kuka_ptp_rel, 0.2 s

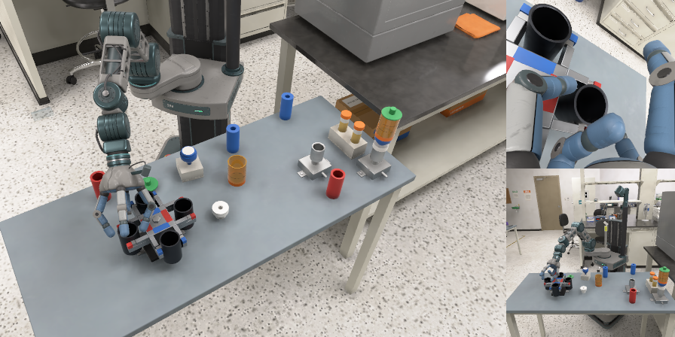R joints 33 -45 32 92 -10 6 82, 793 100 115, 69 33 -64, 43 -90 1, 59, tips 0 -37 158, 93 0 158, 0 42 158, 24 0 99. Torso joints 500. Base. Camera 1386 514 1055, -68 -11 -73, -21 98 4

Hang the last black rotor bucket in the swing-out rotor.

PTP_REL {A1 0.02, A2 -0.02, A3 -0.05, A4 0.05, A5 0.00, A6 -0.01, A7 0.00}
GRIP(54.4)
SET_thumb({thumb_x 0.0, thumb_y -3.6, thumb_z -0.1})
